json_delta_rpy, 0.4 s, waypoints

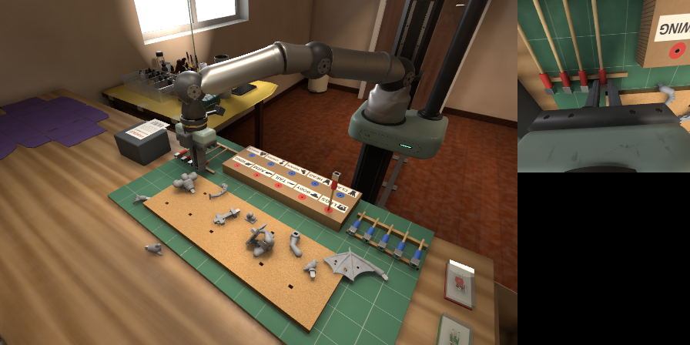R 695 -354 29, 8 2 -100, 5 100 3, 13. Base. Camera 1122 138 491, -66 -44 -61, -56 83 0

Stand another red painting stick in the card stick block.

{"arm": {"position": {"x": -4.3, "y": 15.5, "z": 36.1}, "rotation": {"roll": -2.8, "pitch": -2.0, "yaw": -0.6}, "grip": 0.00}, "base": {"forward": -0.2, "left": 0.0, "turn_left": 0.0}}
